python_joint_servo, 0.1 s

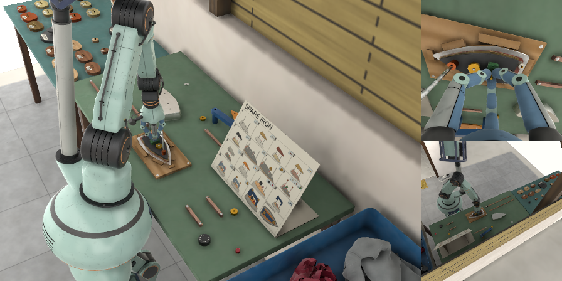R joints -46 24 131 -16 20 -11, 234 268 65, 0 1 -100, 32 95 1, 3, tips 0 -10 146, 8 4 147, -8 4 147. Torso joints 276. Base. Camera -334 -1114 1246, 39 67 -63, 86 -51 0
arm.servo_j([-0.803, 0.419, 2.280, -0.280, 0.349, -0.190])
arm.gripper.move(0.003)
arm.move_thumb(0.000, -0.010, 0.146)
arm.move_index(0.008, 0.004, 0.147)
arm.move_middle(-0.008, 0.004, 0.147)
torso.move(0.276)
base.move(0.000, 0.000, 0.000)

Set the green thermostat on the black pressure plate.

arm.gripper.move(0.009)
arm.move_thumb(0.000, -0.013, 0.146)
arm.move_index(0.012, 0.006, 0.147)
arm.move_middle(-0.011, 0.006, 0.147)
